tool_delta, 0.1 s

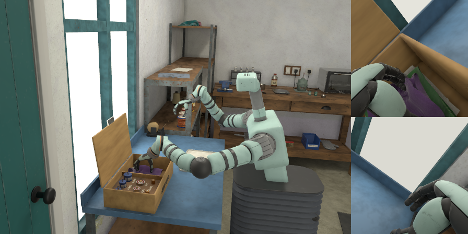R 46 549 1930, -20 95 -22, -97 -17 17, 43, tips 13 12 105, 18 67 105, 3 67 105. L -142 727 1465, 0 99 11, 97 2 -24, 62, tips 13 -2 105, 18 -78 105, 3 -76 105. Base. Camera 758, 1 28 96, 100 -3 0

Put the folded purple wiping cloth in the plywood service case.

R500500500500500500501t500500500i500499500m500500500 L499502502500500500511t500507499i500495499m500494500 B500500500
